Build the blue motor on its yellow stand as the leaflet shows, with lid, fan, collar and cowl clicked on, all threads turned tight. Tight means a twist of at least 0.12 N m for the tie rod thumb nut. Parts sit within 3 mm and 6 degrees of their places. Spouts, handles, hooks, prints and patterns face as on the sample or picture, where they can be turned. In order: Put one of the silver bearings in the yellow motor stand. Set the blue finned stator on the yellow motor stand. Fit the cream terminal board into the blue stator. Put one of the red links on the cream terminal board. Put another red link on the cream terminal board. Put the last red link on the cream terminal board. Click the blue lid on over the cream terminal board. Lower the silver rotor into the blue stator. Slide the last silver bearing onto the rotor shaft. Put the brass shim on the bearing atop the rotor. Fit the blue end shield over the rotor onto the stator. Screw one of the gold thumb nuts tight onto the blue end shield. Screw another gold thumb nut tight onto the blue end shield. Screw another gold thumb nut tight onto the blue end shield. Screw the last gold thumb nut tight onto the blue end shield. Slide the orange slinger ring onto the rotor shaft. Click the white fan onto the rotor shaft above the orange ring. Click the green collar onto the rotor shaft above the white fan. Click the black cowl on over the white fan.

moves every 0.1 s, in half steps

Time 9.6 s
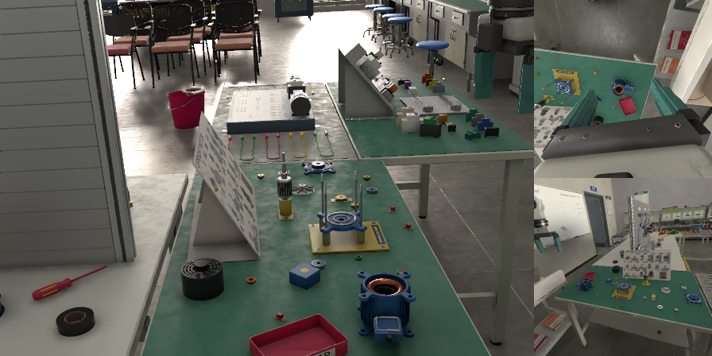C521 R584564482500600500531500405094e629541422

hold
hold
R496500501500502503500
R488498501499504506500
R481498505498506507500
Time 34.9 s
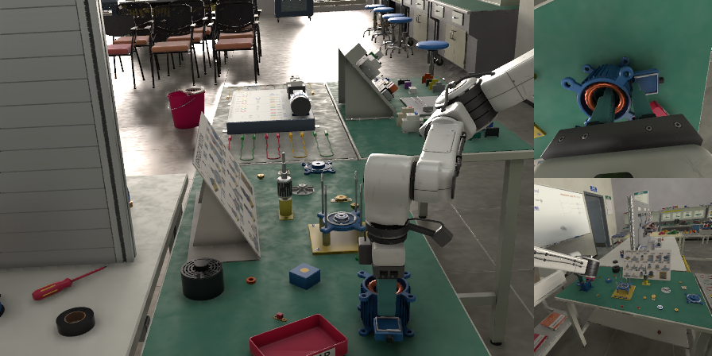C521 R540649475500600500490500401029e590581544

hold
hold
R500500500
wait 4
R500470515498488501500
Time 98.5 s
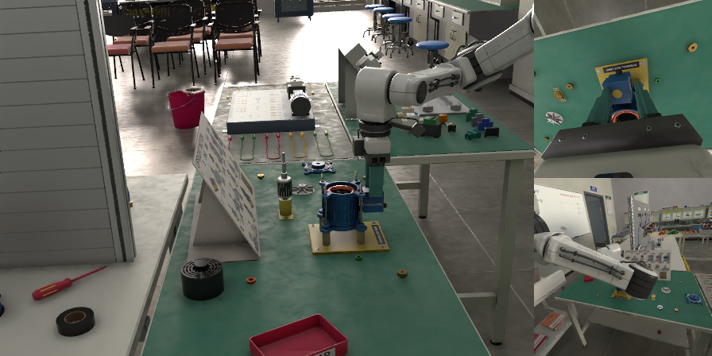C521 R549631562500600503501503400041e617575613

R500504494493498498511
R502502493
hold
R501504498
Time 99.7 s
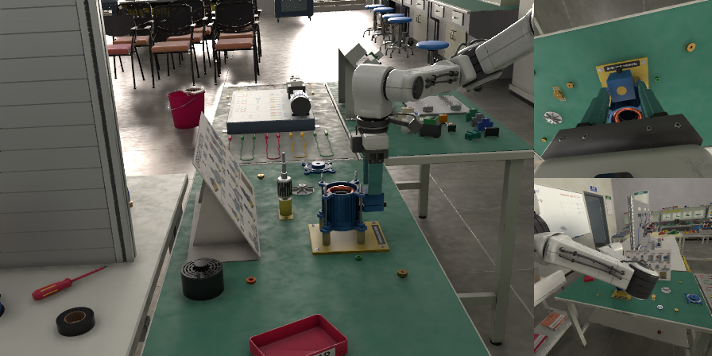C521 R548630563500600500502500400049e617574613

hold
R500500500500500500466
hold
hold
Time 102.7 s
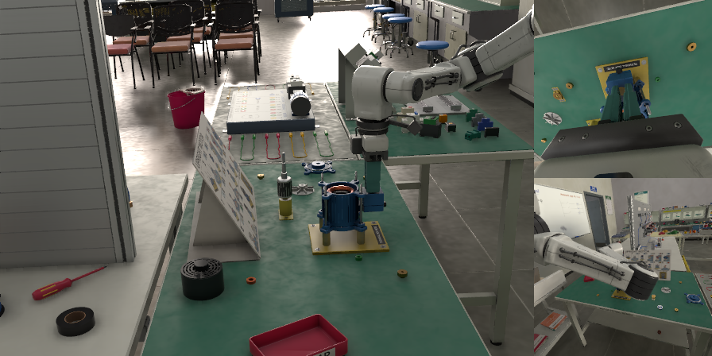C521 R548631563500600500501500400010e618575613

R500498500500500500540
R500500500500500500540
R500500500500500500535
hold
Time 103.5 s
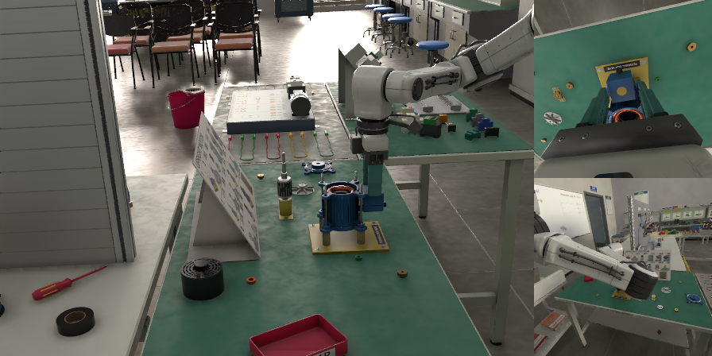C521 R548631563500600500501500400053e618575613

R500530500e503506497
R500526500
hold
hold
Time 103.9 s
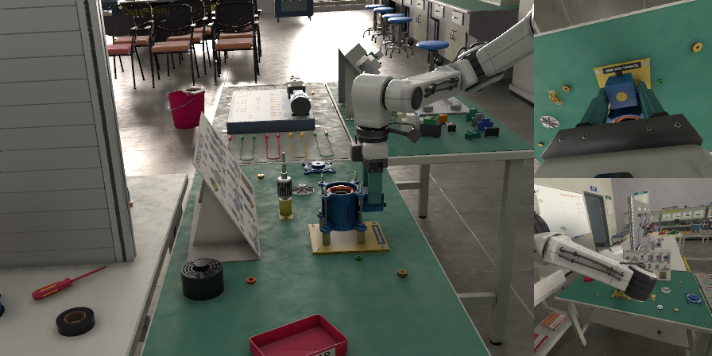C521 R548635563500600500501500400053e618576612

R502500499500500500487
hold
hold
hold
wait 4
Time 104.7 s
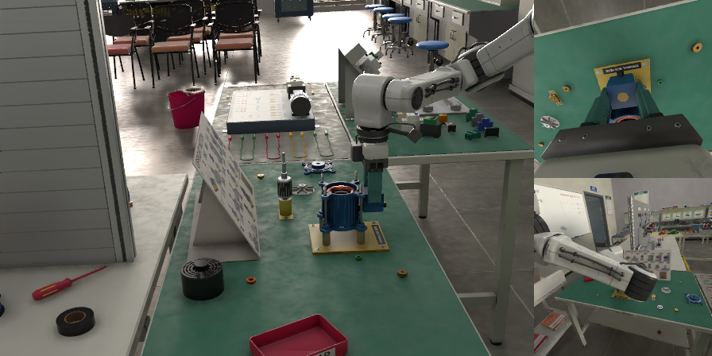C521 R548635563500600500501500400044e618576613

hold
hold
hold
R500500500500500500511
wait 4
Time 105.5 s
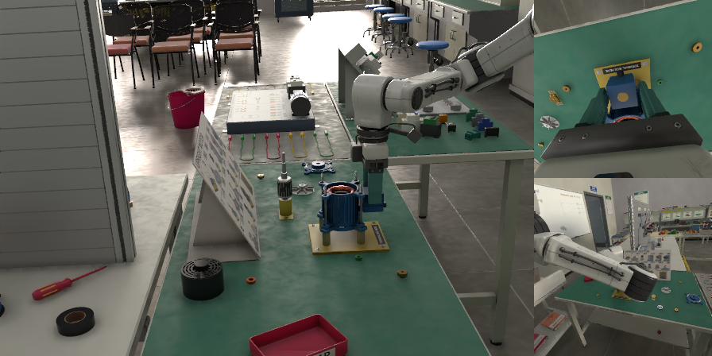C521 R548635563500600500501500400055e618576612

hold
hold
hold
R500498500500500500485
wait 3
R500500500
hold
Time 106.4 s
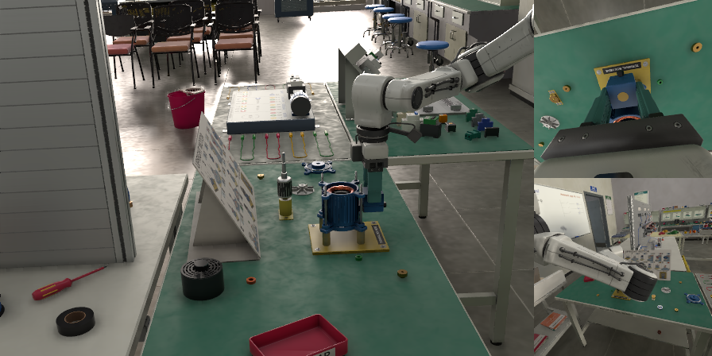C521 R548635563500600500501500400044e618576613

hold
hold
hold
hold
R500498500
hold
hold
R500496500500500500511
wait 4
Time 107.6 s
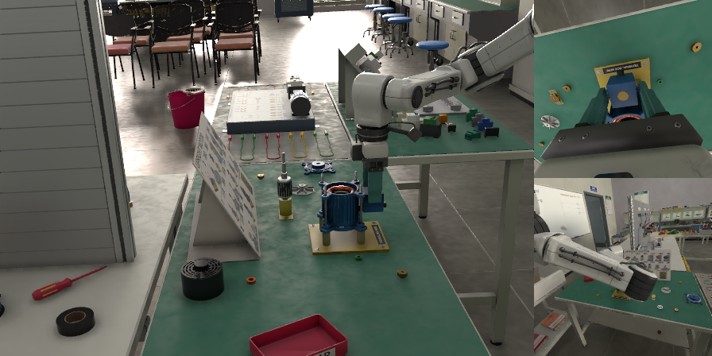C521 R548635563500600500501500400055e618576613

hold
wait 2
R500464500500500500479
R498428501
R483410513
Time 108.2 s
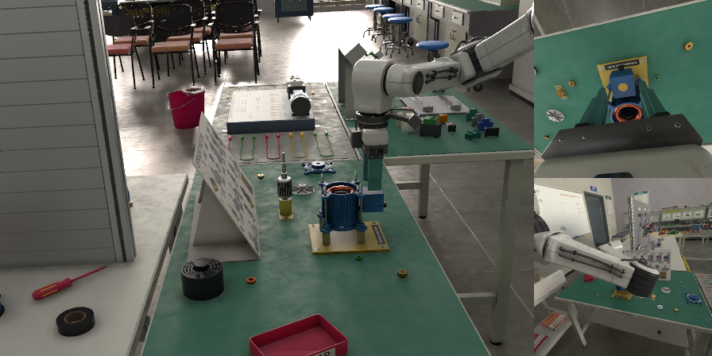C521 R548625563500600500501500400055e617573614

R462416528
R441436546
R425458557e458456506
R414474564e457460502
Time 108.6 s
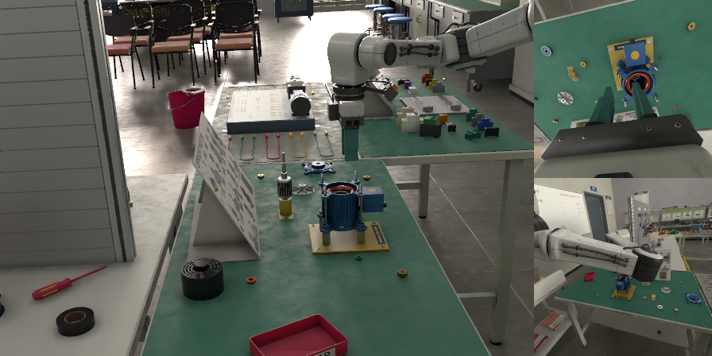C521 R534613573501600500501500400034e610564616

R413480565e455466496
R413488567501500502500e454474491
R413494567e451476487
R413502567e447478482
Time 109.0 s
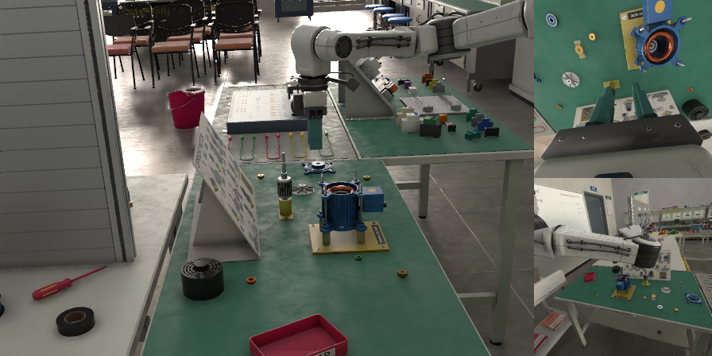C521 R516611587501600500501500400034e599558614

R414510564
R429522556
R444528545
R470520525
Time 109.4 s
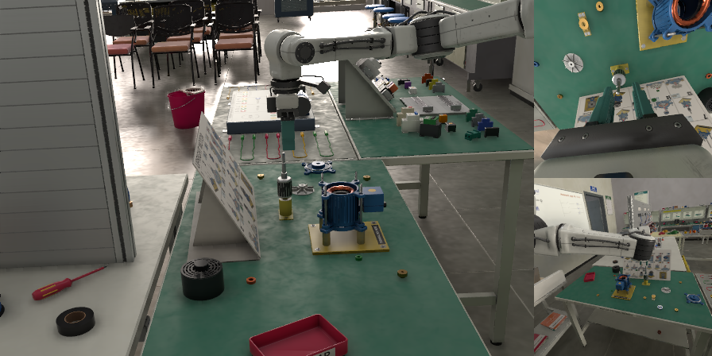C521 R503616597501600500501500400034e589556609

R488510510
hold
hold
hold
R496516507
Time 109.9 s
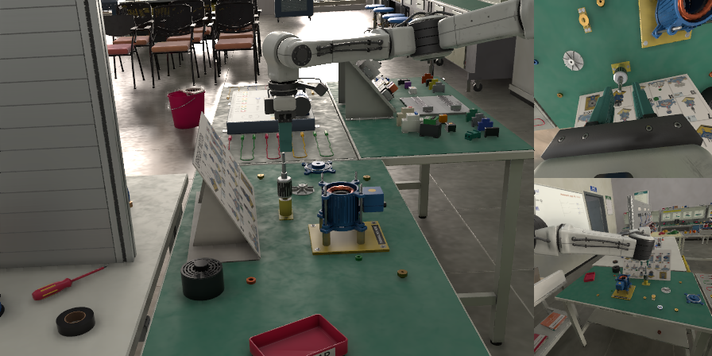C521 R502616598500600500501500400034e588556608

R490534515
R491552511
R497560503e497524488
R500554500
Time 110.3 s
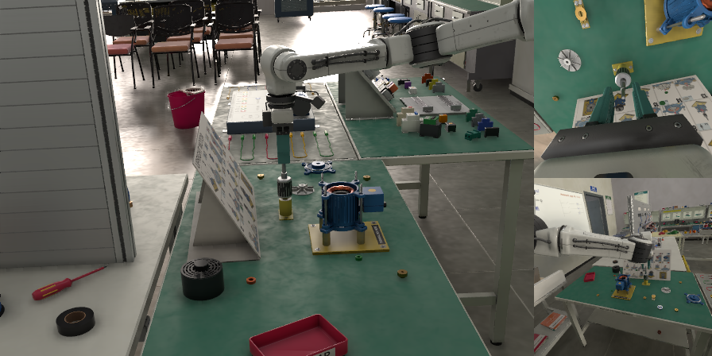C521 R501626600500600500501500400034e586560606

R501540502
R502522499
hold
hold
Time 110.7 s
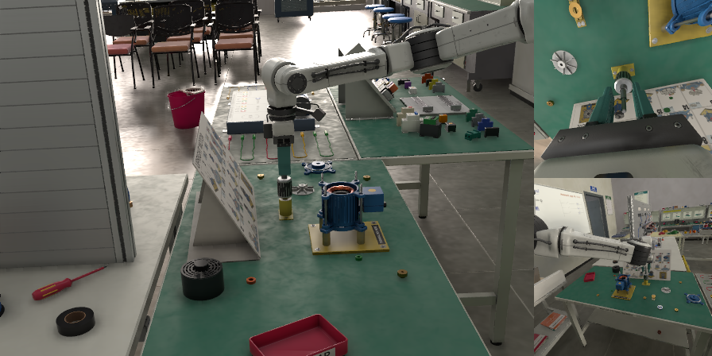C521 R501631600500600500501500400034e586563605

R500500500500500500466
hold
hold
R500498500
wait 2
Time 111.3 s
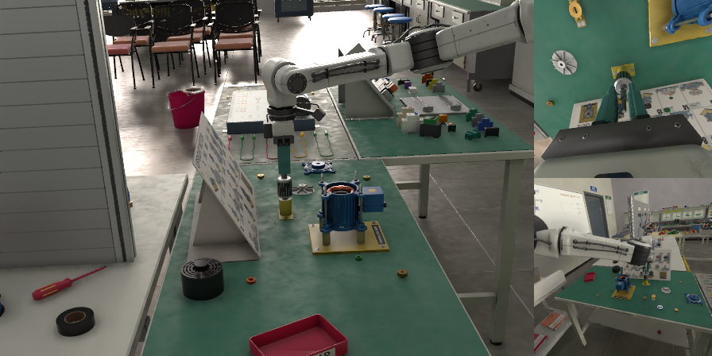C521 R501631600500600500501500400022e586563605

hold
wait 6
R501498502
hold
hold
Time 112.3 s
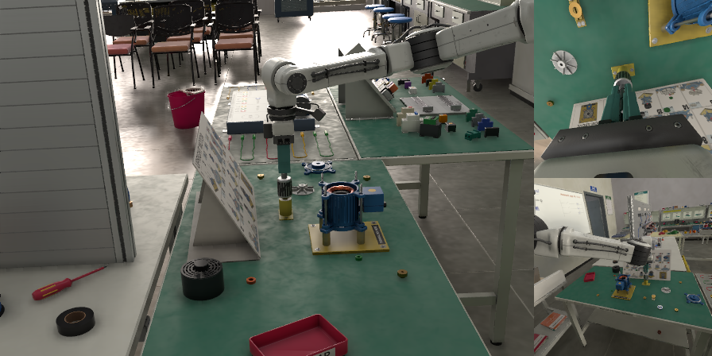C521 R501631600500600500501500400009e586563605

R500460500
R503422497
R511394487e514452525
R523392471e518450528
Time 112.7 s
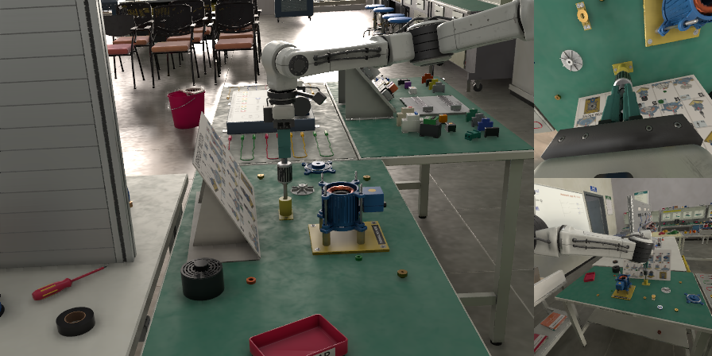C521 R502619599500600500501500400009e587558608

R537398456e522460527
R548410444e528470525
R553418437e525470522
R551418433e523452522
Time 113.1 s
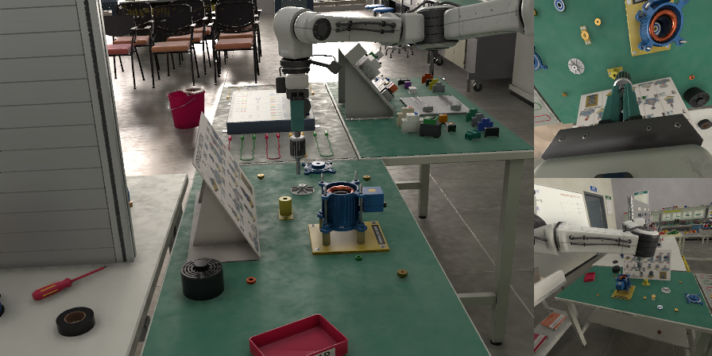C521 R510600588500600500501500400009e593550613

R558434427e523444522
R567454420e521464517
R571486415e517494510
R567512416e514516504
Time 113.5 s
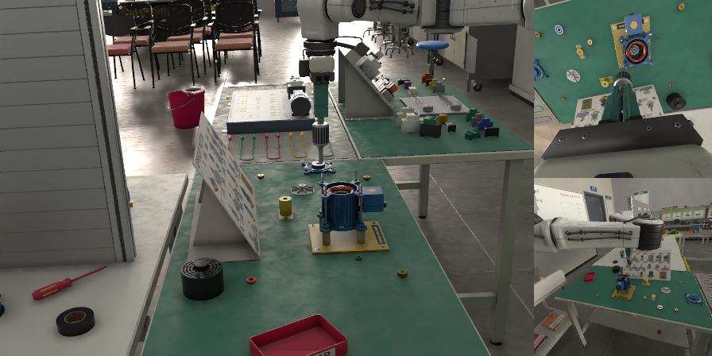C521 R522591575500600501501501400009e597543616

R552552435e510536499
R534582459e511552495
R517590480e510554493
R506574492e508546491
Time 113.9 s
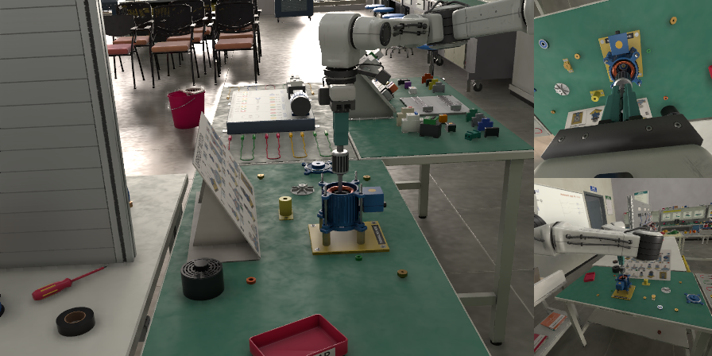C521 R531603564500600500501500400009e599553616

R501542498e502526493
R500514500e501510498
Re500500500
hold
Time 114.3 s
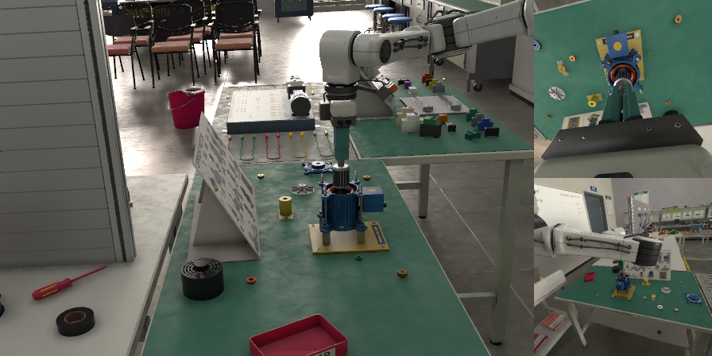C521 R531612563500600500501500400009e600556615

hold
R500508500
R501520502
R502526501
R502524499
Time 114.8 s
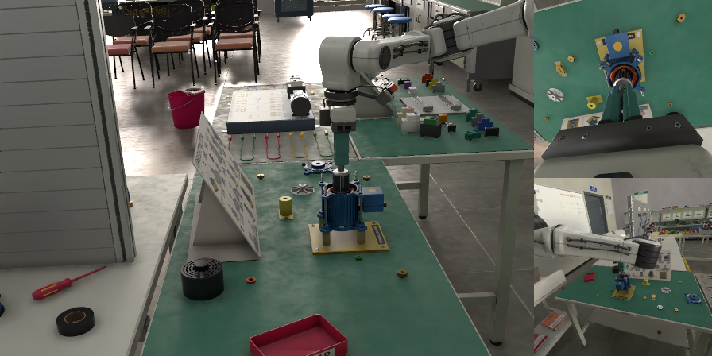C521 R531615563500600500501500400009e601559614

R500520500
R500514500
hold
R500502500
hold
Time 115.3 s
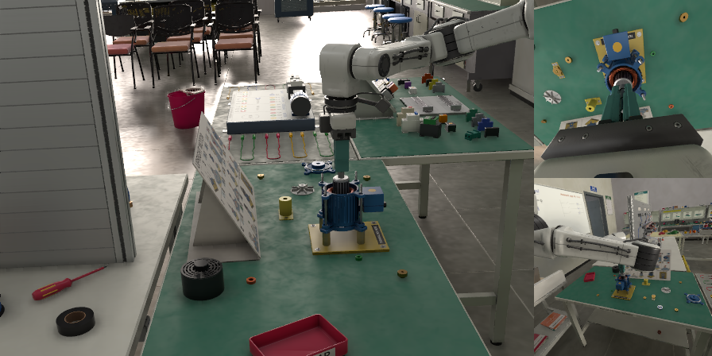C521 R531618563500600500501500400009e601560614

hold
R500520500
R500538500e501514496
R500548500
R502552499
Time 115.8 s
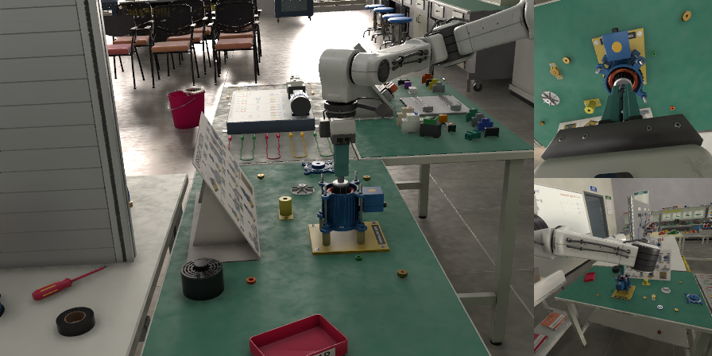C521 R531622563500600500501500400009e601562613

R502546499
R502540501
R502536501
R502534499
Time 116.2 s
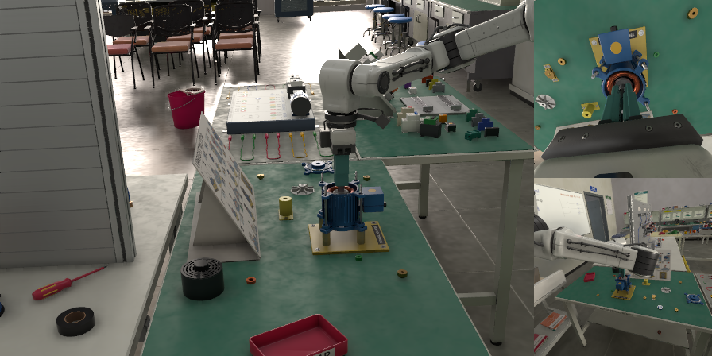C521 R531627563500600500502500400009e602565613

R502528499
hold
hold
R502524501
R502528501
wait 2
R502512501501502498500
R502502501501502498515
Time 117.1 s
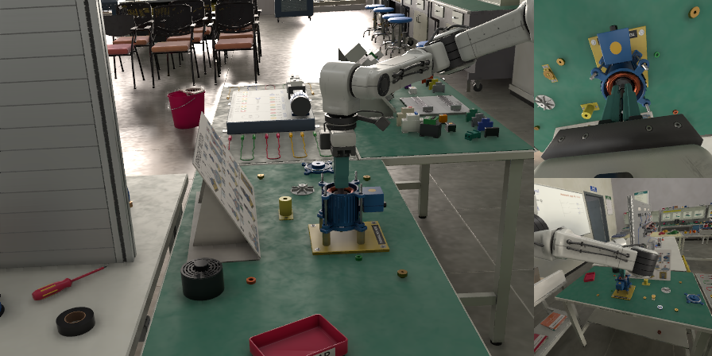C521 R531628563500600500501500400009e602565613

R502498501
hold
hold
hold
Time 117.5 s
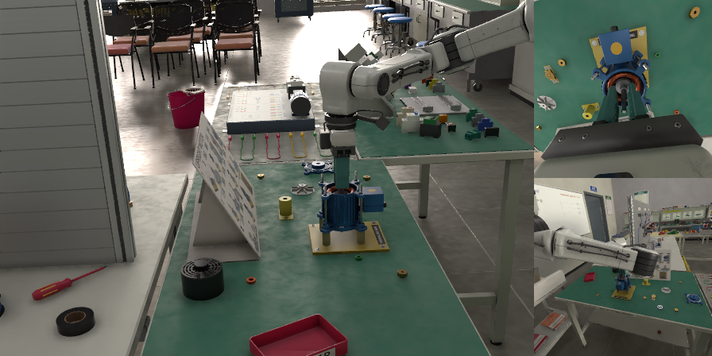C521 R531627564500600500501500400024e602565613

hold
hold
hold
R499462498
R503426503500500500526e496456514
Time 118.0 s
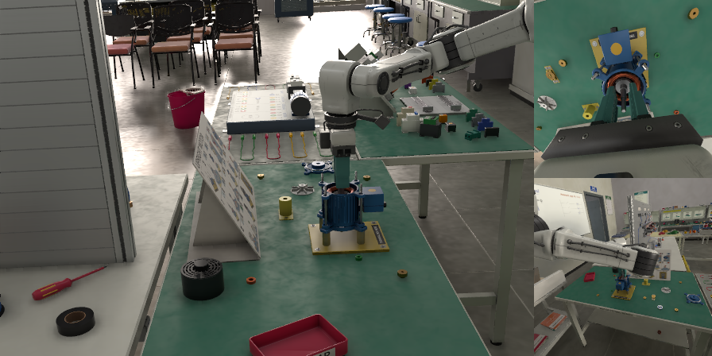C521 R531627563501600500501500400024e601564613

R511412524
R521426550
R532464574
R539504591
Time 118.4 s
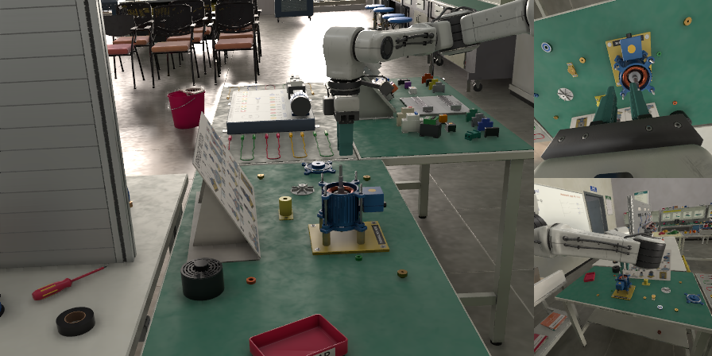C521 R534611570500600500501500400025e608555618

R540540595e581510520
R537556591e575514514
R536564588e569520507
R535566584e563522503
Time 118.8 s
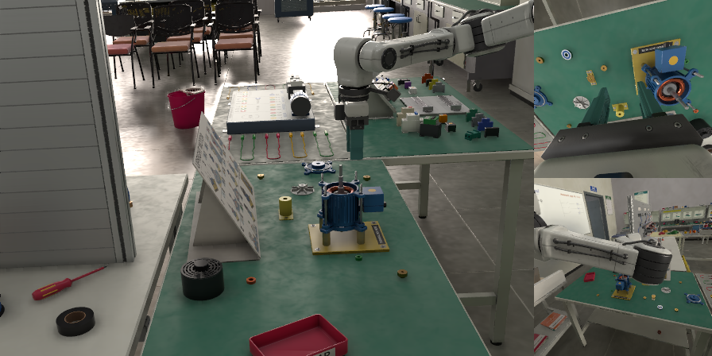C521 R543621591501600500501500400050e623558621

R535566584e558522500
R535566584e551520498
R535568584e546522495
R535568584e540520495
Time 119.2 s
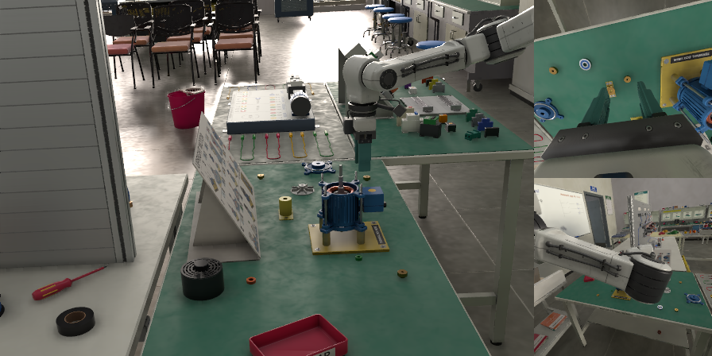C521 R550635609501600500501500400050e634563621

R535568584e534518494
R534566582e527518492
R531558572e519516493
R525546557e513514494
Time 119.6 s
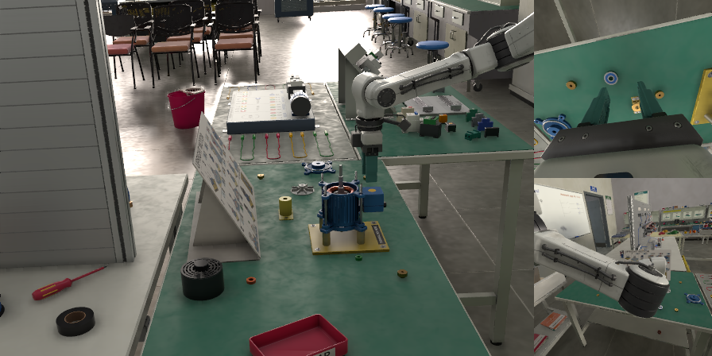C521 R557649625501600500501500400050e639566619

R514526533e507510496
Re504502499
R500500500
hold
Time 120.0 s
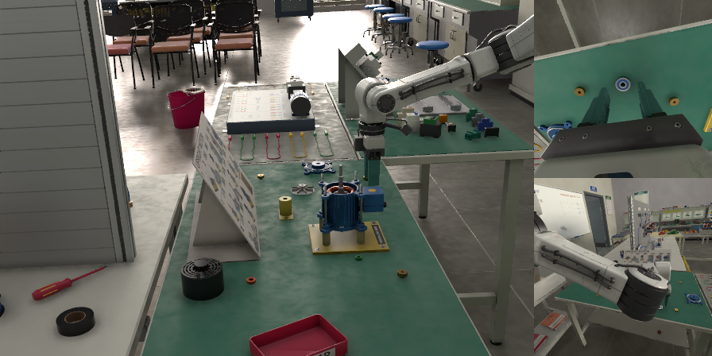C521 R559652630501600500501500400050e640568619

hold
hold
R501516502
R502532501501500502500
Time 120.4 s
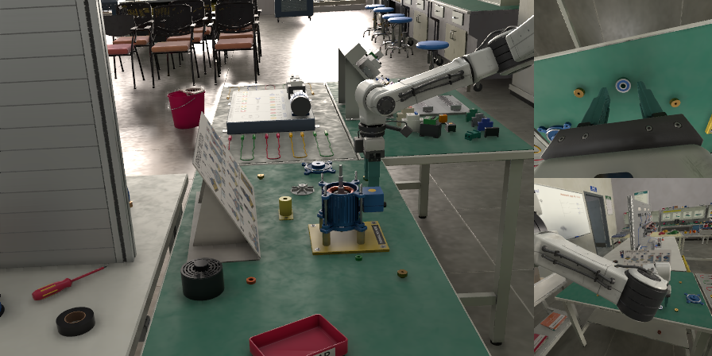C521 R559654630501600500501500400050e640568619

R502538499
R502532499
R500518500
R500506500
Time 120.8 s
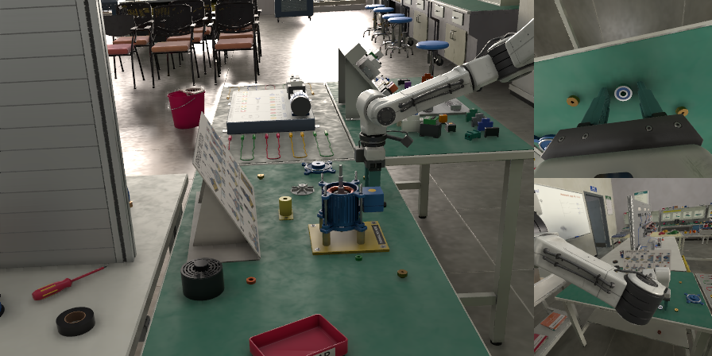C521 R559660630500600500501500400050e639572617

hold
R500500500500500500460
R500500500500500500460
R500500500500500500460
hold
R500498500500500500460
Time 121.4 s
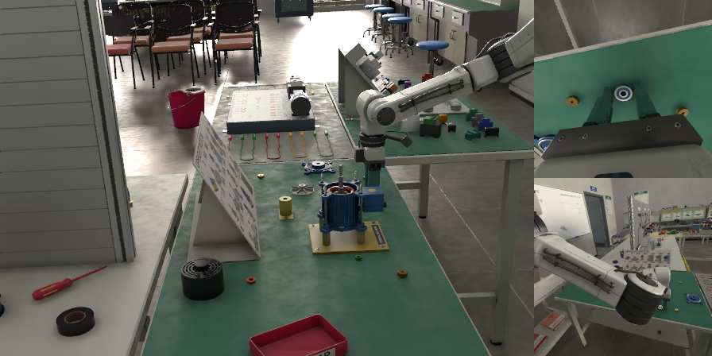C521 R559660630500600500501500400035e639572617

R500498500500500500461
hold
hold
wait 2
R496464485
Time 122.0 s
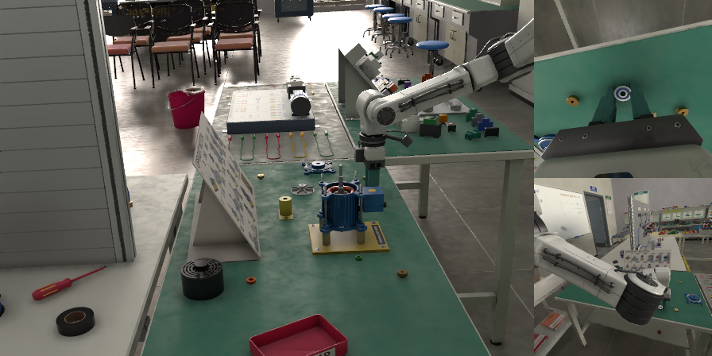C521 R559660630500600500501500400028e639572617

R486430467e504468513
R478416444e494462516
R468422426
R465424416
